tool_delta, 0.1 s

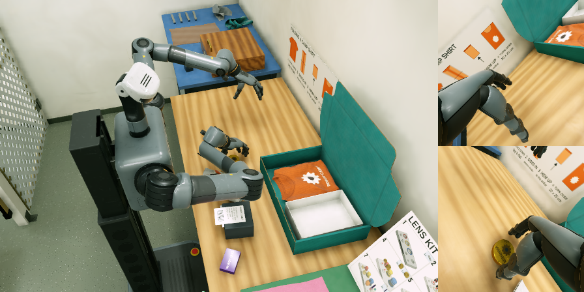R -7 1178 1170, 0 100 -1, 80 1 61, 81, tips 17 -1 124, 28 94 127, 6 98 124, -17 95 121. L 75 1015 1400, -1 100 -1, -100 -1 4, 96, tips 17 13 122, 29 -106 123, 6 -107 124, -18 -107 121. Base. Camera 1214, -4 69 72, 100 6 0

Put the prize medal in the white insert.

R500500508500500500496t500502500i501504498m500496500r500499500 L500500500t500500500i500500501m500500500r500500500 B500500500
